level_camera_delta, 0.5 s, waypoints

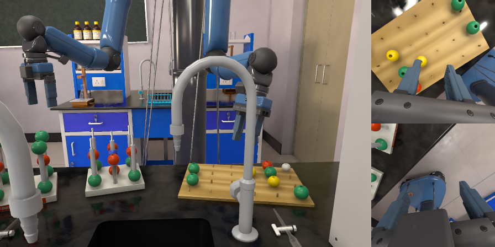R -463 133 846, 0 100 0, -86 0 50, 94. L 165 223 721, -23 96 -18, -63 0 78, 44. Base. Camera 1135, 0 24 97, 100 1 0

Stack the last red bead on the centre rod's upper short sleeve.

R500500500 L578551525507499490500 B500500500
